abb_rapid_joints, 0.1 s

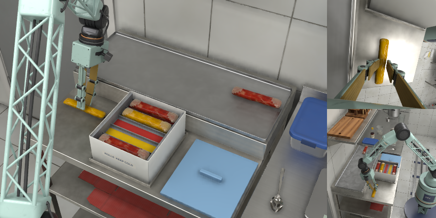R joints 69 39 100 8 60 -74, 316 -616 41, 0 34 -94, 0 94 34, 39. Torso joints 15. Base. Camera -560 349 1209, 35 -63 -69, -88 -48 0
MoveAbsJ [68.6,38.6,100.1,8.3,60.2,-74.1], vmax, fine, tool0;
g_MoveTo 38.7;
Set_torso [15.0];
Set_base [0.0,0.0,0.0];

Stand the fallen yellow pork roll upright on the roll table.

MoveAbsJ [68.7,38.4,98.9,7.9,62.0,-73.7], vmax, fine, tool0;
g_MoveTo 44.7;
Set_base [-0.1,0.0,0.0];
